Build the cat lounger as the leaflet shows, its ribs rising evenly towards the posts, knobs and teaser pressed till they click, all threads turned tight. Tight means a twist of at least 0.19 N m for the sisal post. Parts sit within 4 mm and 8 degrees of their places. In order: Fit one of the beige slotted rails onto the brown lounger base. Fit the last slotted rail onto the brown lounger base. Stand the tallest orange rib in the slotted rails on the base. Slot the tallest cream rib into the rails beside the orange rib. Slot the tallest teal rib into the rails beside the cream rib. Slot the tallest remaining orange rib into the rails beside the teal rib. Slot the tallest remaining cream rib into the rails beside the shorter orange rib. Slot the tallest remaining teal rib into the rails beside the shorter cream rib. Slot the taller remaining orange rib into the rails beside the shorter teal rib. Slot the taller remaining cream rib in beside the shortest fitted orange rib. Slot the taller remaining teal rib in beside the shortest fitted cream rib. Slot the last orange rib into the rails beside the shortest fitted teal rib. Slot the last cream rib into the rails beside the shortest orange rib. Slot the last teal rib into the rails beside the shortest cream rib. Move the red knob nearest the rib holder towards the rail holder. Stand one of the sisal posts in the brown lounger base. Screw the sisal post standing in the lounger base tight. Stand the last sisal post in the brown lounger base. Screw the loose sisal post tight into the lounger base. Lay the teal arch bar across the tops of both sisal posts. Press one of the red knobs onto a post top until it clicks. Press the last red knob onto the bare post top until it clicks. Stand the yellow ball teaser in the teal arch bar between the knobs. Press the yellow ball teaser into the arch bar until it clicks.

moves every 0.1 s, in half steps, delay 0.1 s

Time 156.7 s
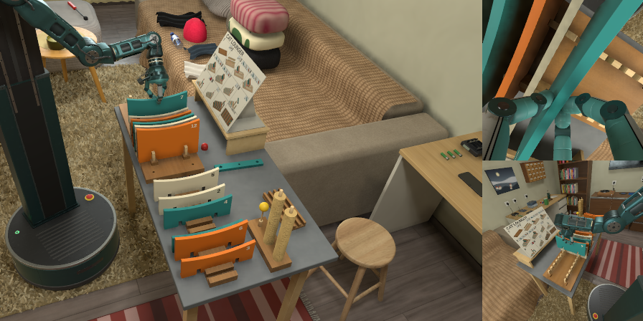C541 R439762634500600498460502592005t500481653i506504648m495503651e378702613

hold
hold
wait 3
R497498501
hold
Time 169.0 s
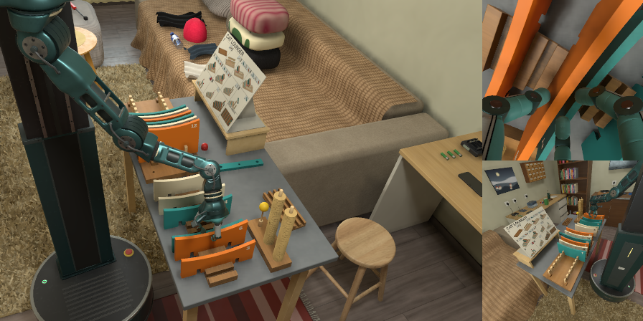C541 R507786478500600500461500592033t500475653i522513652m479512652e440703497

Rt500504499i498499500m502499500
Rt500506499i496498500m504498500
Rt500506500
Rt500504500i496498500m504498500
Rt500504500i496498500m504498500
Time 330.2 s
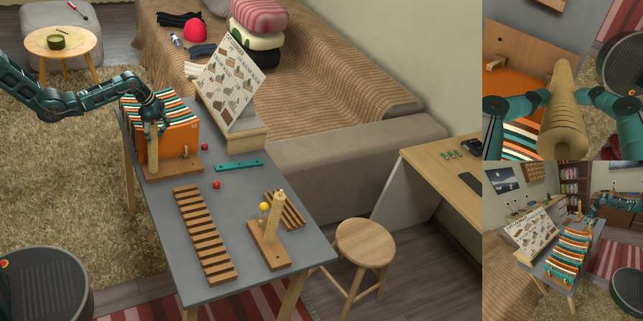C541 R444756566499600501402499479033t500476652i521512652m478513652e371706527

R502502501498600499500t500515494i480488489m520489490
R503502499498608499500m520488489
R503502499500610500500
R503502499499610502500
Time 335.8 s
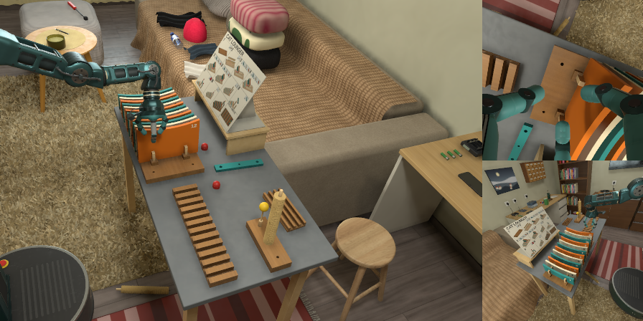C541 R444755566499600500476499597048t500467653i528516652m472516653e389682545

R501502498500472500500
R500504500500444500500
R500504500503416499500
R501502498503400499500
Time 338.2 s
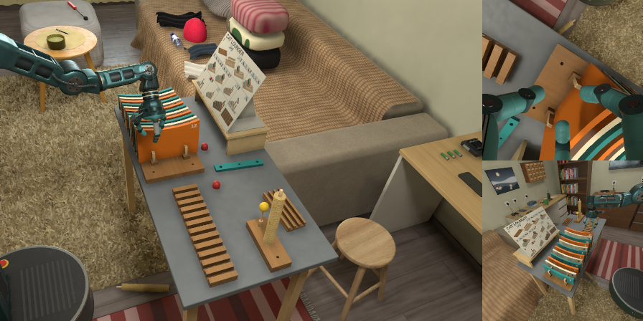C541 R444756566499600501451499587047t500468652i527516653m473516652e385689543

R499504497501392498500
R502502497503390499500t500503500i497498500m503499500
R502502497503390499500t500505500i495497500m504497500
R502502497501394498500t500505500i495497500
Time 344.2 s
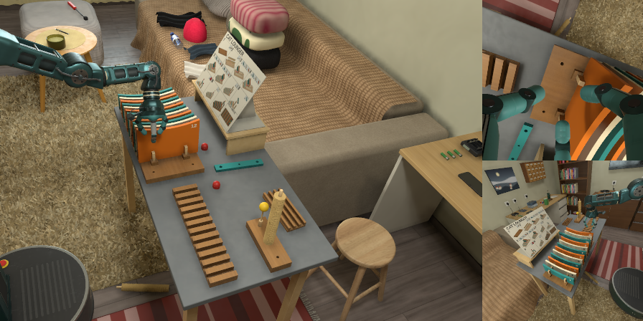C541 R444755566499600501476499597047t500468653i528516652m473516653e389683545

R501502498500472500500
R501504498500442500500
R501504498500414500500
R501502498500400500500
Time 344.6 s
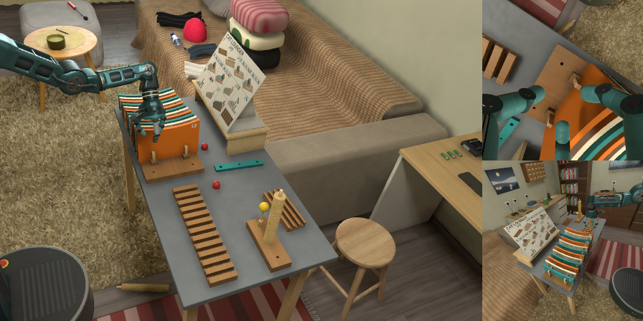C541 R444756566499600500451499587048t500468653i528516652m472516653e385689543

R499502497501392498500
R500504496503390499500t500503500i498499500m503499500
R502504497503390499500t500506500i496498500m504497500
R504502498501394498500
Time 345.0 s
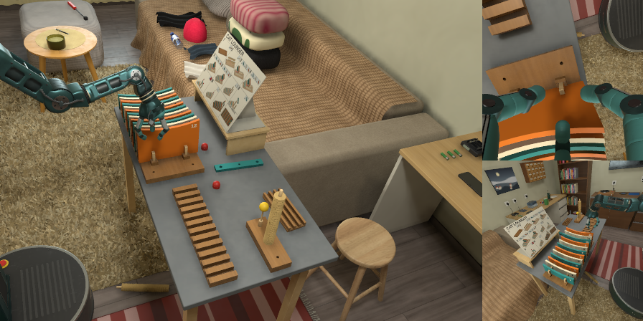C541 R444755566499600500404499529045t500469653i527516652m473515653e375701534

R504502498501406498500t500506500i496498500m505497500
R504502498501428498500i496498500
R502504497500484500500i496498500m503498500
R501504498500540500500t500504498i495497498m505497498
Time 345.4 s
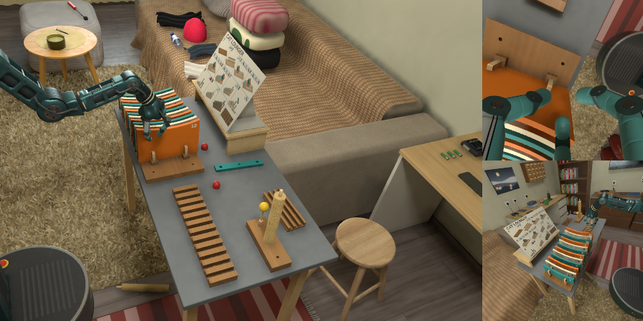C541 R444755566500600500404500471033t500476653i523513652m479512653e372706528

R500504500502580501500t500500499i498499500m501499500
R500502500500600500500t500499500
R503502499499608502500
R503502499497610501500
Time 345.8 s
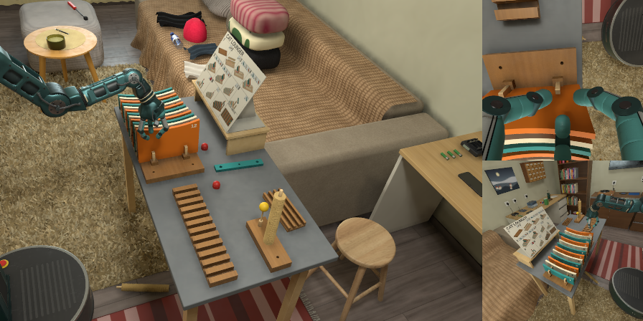C541 R444756566499600501404499528029t500477652i520512652m480511652e373704532

R503502499497610501500
R503502499497608501500t500497500i503502500m497502500
R504500498499594502500t500491500i508504500m492505500
R504500498500572500500
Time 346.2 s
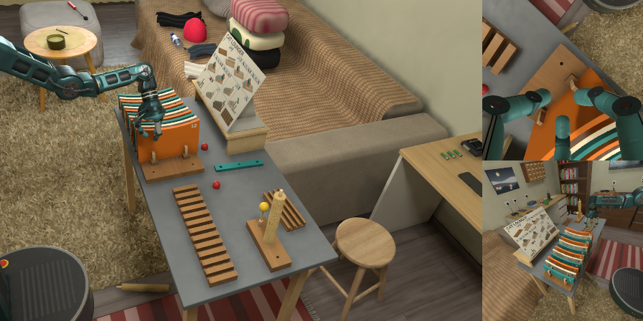C541 R444756566499600501451499587033t500475652i522512652m479512652e382693541

R501502498500516500500
R501502498500460500500
R501502498500418500500
R501502498500400500500
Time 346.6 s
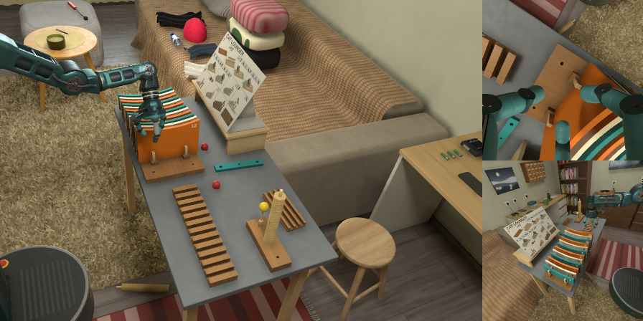C541 R444756566499600501451499587047t500468652i528516652m472516653e385689543

R499504497501392498500
R502504497501390498500t500502500i498499500m503499500
R502502497501390498500t500504500i496498500m504497500
R502502497501394498500t500504500
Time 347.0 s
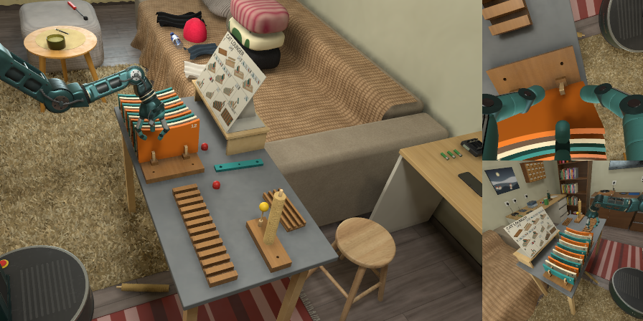C541 R444755566499600500404499529045t500469652i527516652m473515653e375701534

R502504497503406499500t500504500i496498500m504497500
R503502499503428499500t500504500i496498500m504498500
R503502499500484500500t500504500i496498500
R502504497500540500500t500503499i496498498m504498498
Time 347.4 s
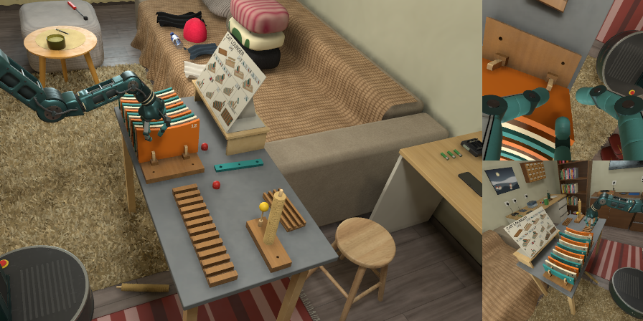C541 R444755566499600501404500471034t500474652i522513652m478513653e371706528

R501504498499580502500t500509497i488493495m512493495
R500502500499600502500t500501500i498499500m502499500
R502502501499610502500t500504499i494497498m506497498
R503502499498610499500t500497502i505503503m494503503
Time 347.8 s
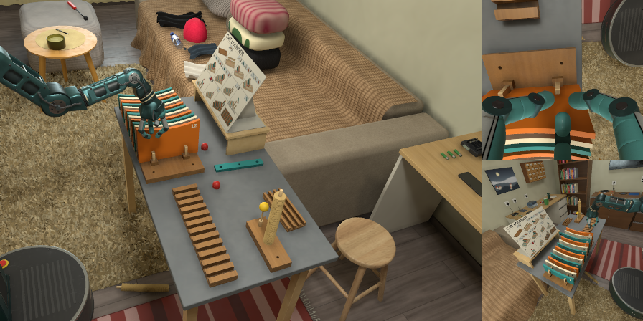C541 R444756566499600501404498528021t500479651i516509650m485509650e373704532

R504502498498610499500m495503502
R503502499497606501500t500495501i507504502m493504502
R503500499497594501500t500491501i509505501m491505501
R503500499499572502500t500491500i509505500m492505500
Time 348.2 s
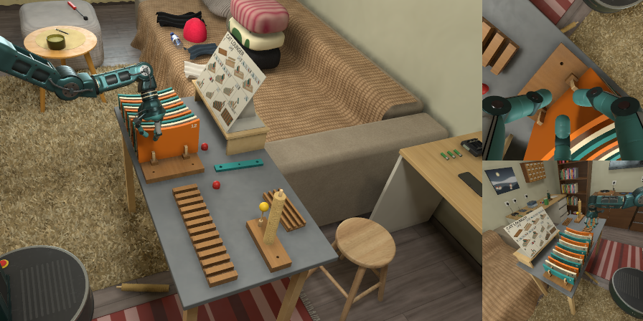C541 R444756566499600501451499587031t500476652i520512652m479512652e382693541

R501502498500516500500
R501502498500460500500
R499504497500418500500
R501502498502400501500
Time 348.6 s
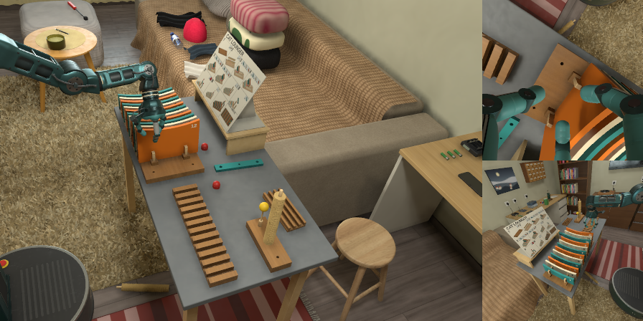C541 R444756566499600500451499587047t500468652i528516652m473516652e385689543

R499502497502392501500
R502502497501392498500t500502500i498499500m502499500
R502504497501390498500t500505500i496498500m504498500
R502504497501392498500
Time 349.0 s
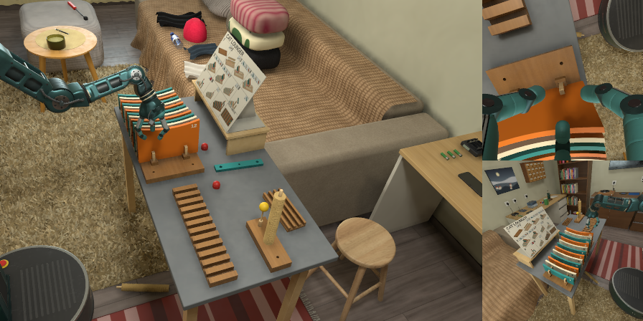C541 R444755566499600500404499529046t500469652i527516652m473516652e375701534

R504502498501406498500t500505500i496498500m504498500
R504502498503430499500t500504500i496498500m504498500
R502502497503484499500t500503500i496498500m504498500
R502504497500540500500t500503499i496498498m504498498
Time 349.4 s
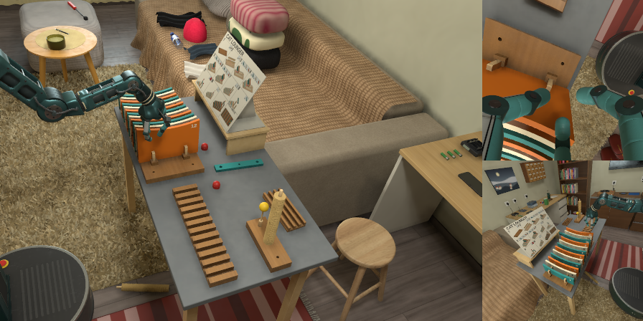C541 R444755566499600500404499472034t500475652i523513652m478513652e372706528

R500504500499580502500t500509497i489494495m511494495
R502502501499600502500t500501500i498499500m502499500
R502502501500608500500t500504499i495497499m505497499
R503502499498610499500t500496502i504503503m495503503
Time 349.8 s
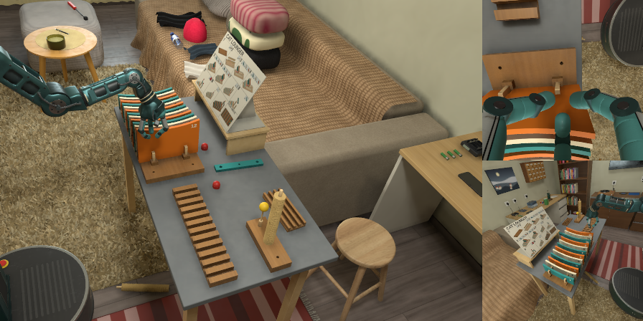C541 R444755566499600501404498528021t500480651i517510650m484509650e373704532

R503502499497610501500
R503502499497608501500t500494502i506503502m494504502
R503502499499594502500t500491501i509505501m491505501
R503500499500570500500t500491500i508505500m492505500
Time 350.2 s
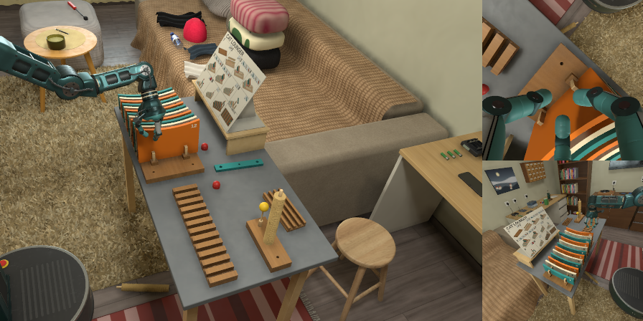C541 R444756566499600500451499587031t500476653i521512653m479512652e382692541

R502500497500516500500
R501502498500462500500
R499504497500420500500
R501502498500400500500
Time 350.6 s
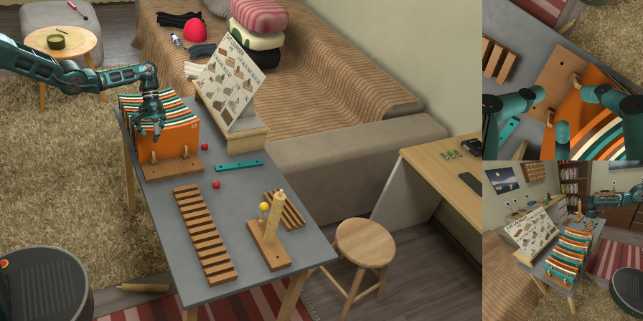C541 R444755566499600501452499588047t500468653i528516652m472516652e385689543

R501502498500392500500
R502502497501390498500t500503500i498499500m502499500
R502504497503390499500t500505500i496498500m504498500
R502504497503392499500t500505500i496498500
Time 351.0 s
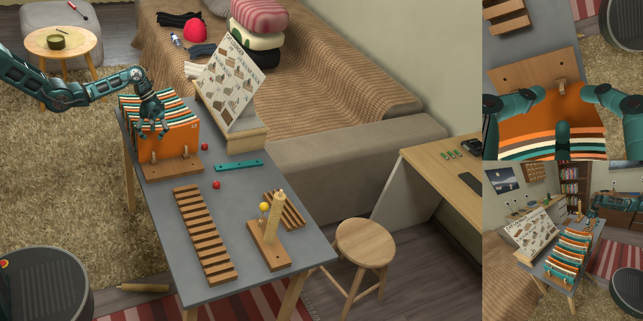C541 R444755566499600500404499529045t500470653i527516652m473516652e375701535

R502502497501406498500t500505500i496498500m504498500
R502502497501428498500t500504500i496498500m504498500
R502504497501484498500t500501500i499499500m501499500
R503504499502540501500t500506498i492495497m508496497
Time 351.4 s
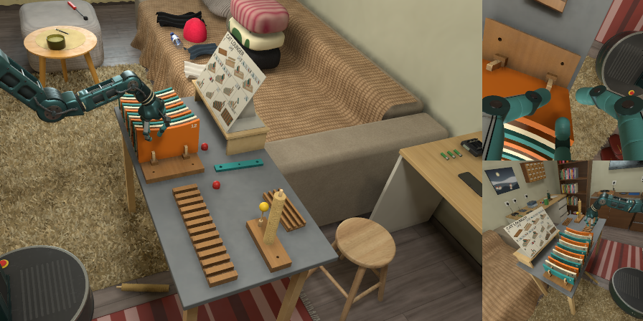C541 R444755566500600500404500471034t500476653i522513652m478513652e371706528

R500504500501580503500t500501500i498499500m502499500
R502502501499600502500t500503499i496498499m504498499
R503502499497608501500t500498501i502501501m498501501
R503502499498610499500
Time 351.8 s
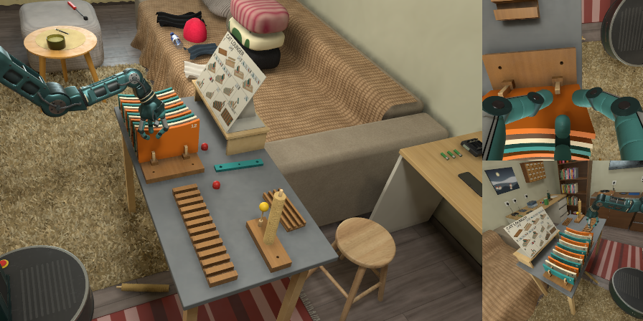C541 R444756566499600501404498529026t500478652i518511651m481511651e373704532

R503502499498610499500
R503502499497608501500t500496500i504502501m497502501
R503500499499594502500t500491500i508505501m492504501
R503500499499576502500
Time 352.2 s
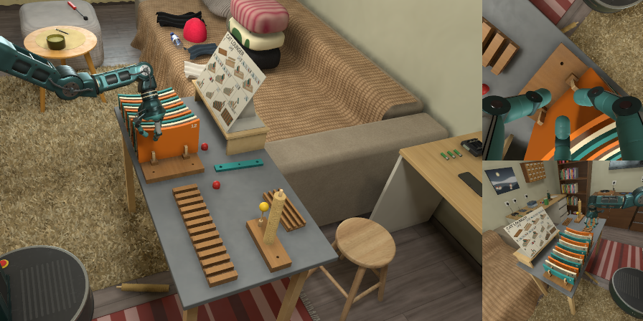C541 R444756566499600500451499587033t500475652i521512652m479512652e382693541

R502502497499544502500i505503500m495503500
hold
R501502498500502500500
hold
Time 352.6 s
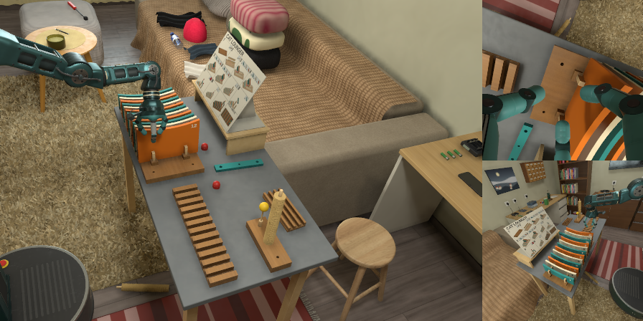C541 R444755566499600500476499597047t500468652i528516653m472516653e389682545

hold
R501504498500472500500
R503504499500440500500
R501506498502414501500
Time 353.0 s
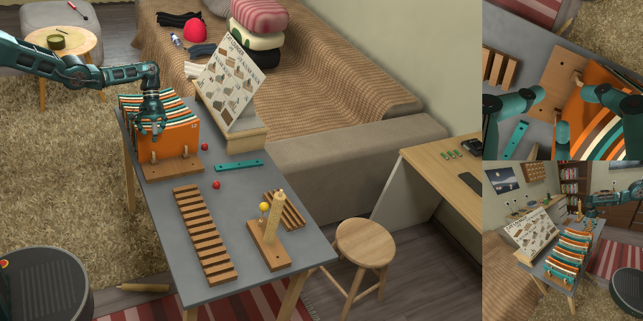C541 R444755566499600500464500593047t500468652i528516653m472516653e387685544

R501502498503400499500
R500502496501392498500
R500502496501390498500t500503500i497498500m503498500
R502504497501392498500t500505500i495497500m505497500
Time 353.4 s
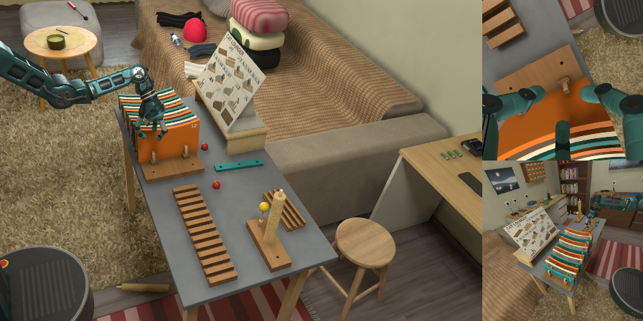C541 R444755566499600500412499547047t500468652i528516653m472516653e377699537

R502504497501394498500t500505500
R502502497501406498500t500505500i495497500m505497500
R504502498501428498500t500502499i497498499m503498499
R502504497500484500500t500510496i487493494m513493494
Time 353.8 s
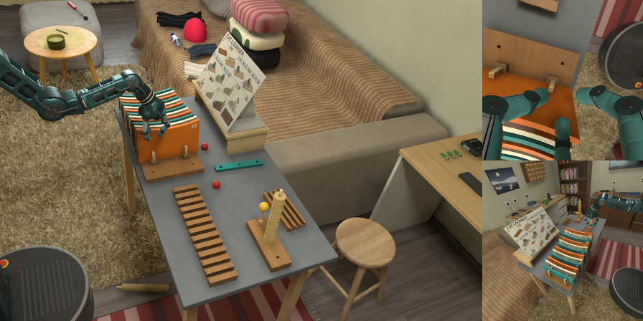C541 R444755566499600500402499479034t500475652i522513653m478513653e372706529

R501504498502540501500t500502500i497498499m503498499
R500504500501580503500t500507498i491495496m509495496
R502502501499600502500t500497502i505503503m495503503
R503502499497608501500
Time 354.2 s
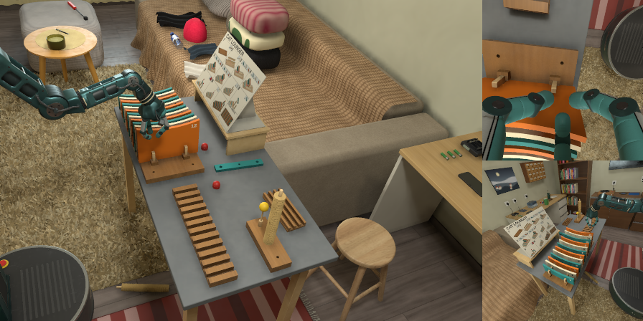C541 R444756566498600501400498509017t500481650i514508649m486508649e372705530

R503502499498610499500
R503502499498610499500
R503502499497606501500t500497500i503502500m497502500
R503500499499594502500t500491500i508504500m492504500
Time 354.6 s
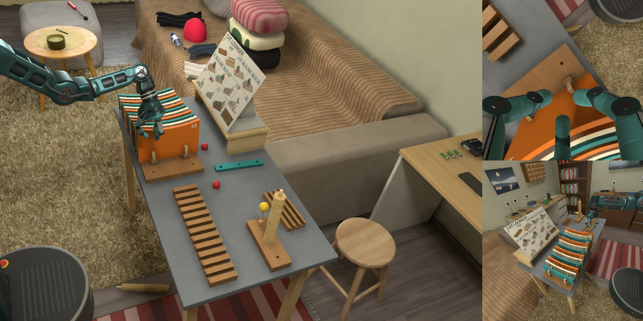C541 R444756566499600501436499577029t500477652i520511652m480511652e379696538

R503500499499572502500t500491500m492504500
R502502497500516500500
R501502498500460500500
R499504497500418500500i501501500
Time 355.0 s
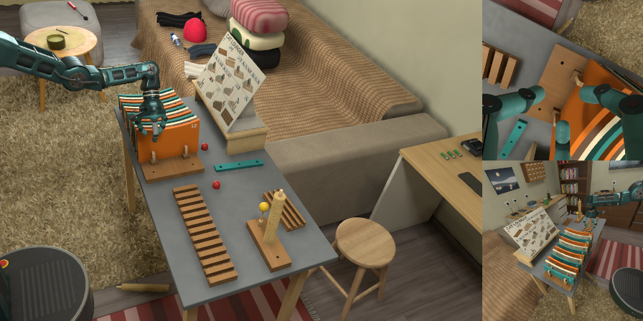C541 R444756566499600501463499593047t500468652i527516652m473516652e387685544

R501500498500400500500
R499504497501392498500
R502504497501390498500t500502500i498499500m502499500
R502504497501390498500t500504500i496498500m504498500
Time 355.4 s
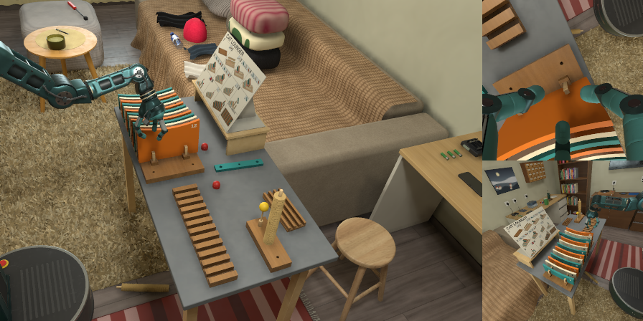C541 R444755566499600500412499547048t500468652i528516652m472516652e377699537

R502502497503394499500t500504500
R502502497503406499500t500504500i496498500m504498500
R504502498501430498500t500504500i496498500m504498500
R501504498500484500500t500504500i496498500m504498500
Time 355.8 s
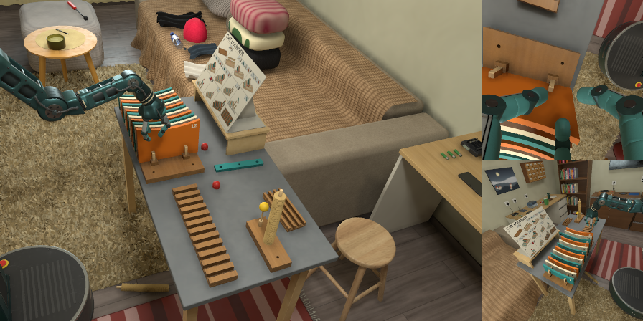C541 R444755566499600500402499479038t500473652i523513652m476514652e372706529

R501504498500540500500i496498499m504498499
R501504498499580502500t500510496i487493494m513493494
R502502501500600500500t500501499i498499499m502499499
R503502499500608500500t500505498i493496497m507496497
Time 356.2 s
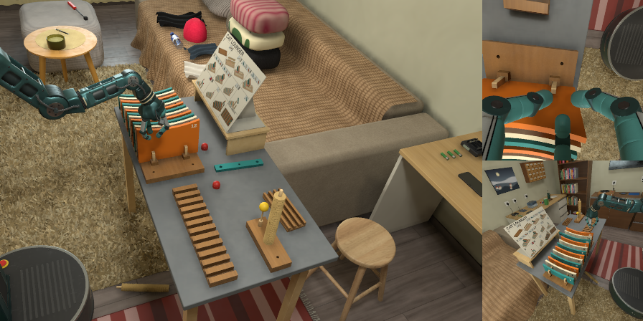C541 R444756566499600500400499510019t500480650i515508649m485509649e372705530

R503502499500610500500t500496502i506503503m494503503
R503502499499610502500t500497502m495503503
R503502499497606501500t500493502i509505503m492505503
R503500499497594501500t500490501i510506501m490506501
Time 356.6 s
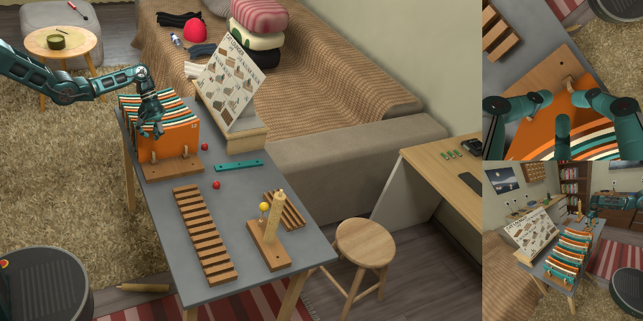C541 R444756566499600501436498577027t500477652i519511652m481511652e379696538

R503500499497570501500
R503500499499516502500
R501502498502460501500t500498500
R499504497502420501500i501501500
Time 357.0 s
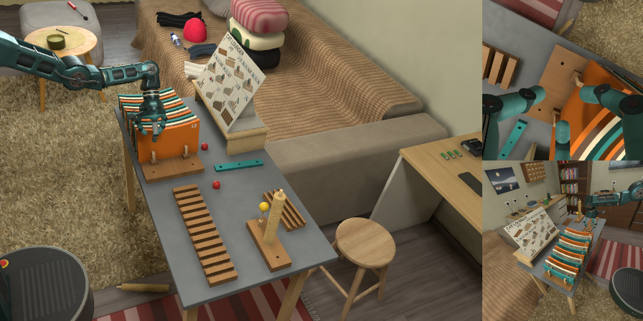C541 R444755566499600500463499593046t500468653i527516652m473516652e387685544

R499504497501400498500
R501502498501392498500
R502504497501390498500t500503500i498499500m502499500
R502502497501390498500t500505500i496498500m504498500
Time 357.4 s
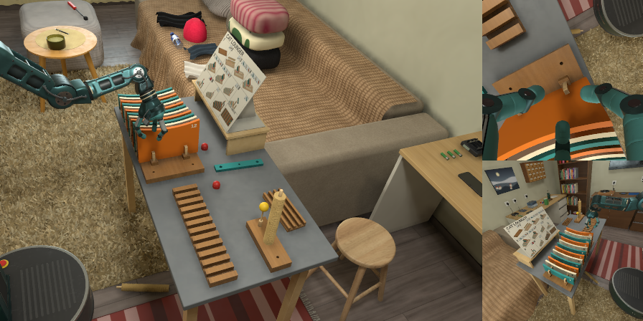C541 R444755566499600500412499547047t500468652i528516652m472516652e377699537

R502504497501394498500t500505500
R502502497503406499500t500505500i496498500m504498500
R502502497503428499500t500505500i496498500m504498500
R502502497500484500500t500501500i499500500m501500500
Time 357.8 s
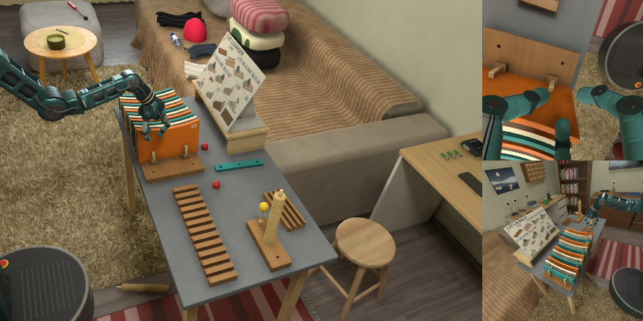C541 R444755566499600500402499479036t500474652i523514652m477514652e372706529

R501504498500540500500t500506498i492496497m508495497
R502504501499580502500t500501500i498499500m502499500
R502504501499600502500t500504499i496497499m504497499
R503502499498608499500t500508497i491495496m509495496
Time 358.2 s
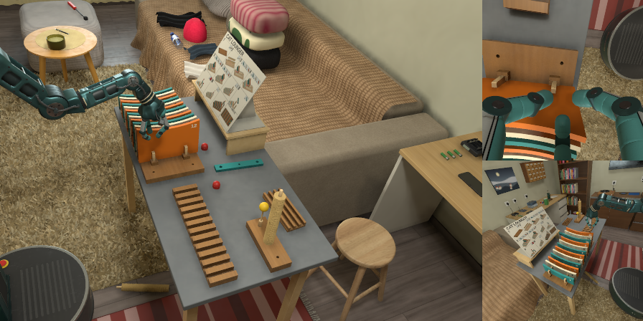C541 R444755566499600501400499509027t500478652i519511651m481511651e372705530

R503502499498610499500t500498501i501501501m499501501
R503500499498610499500
R503500499499608502500t500492502i507504503m492504503
R503502499499594502500t500491500i509505501m491505501
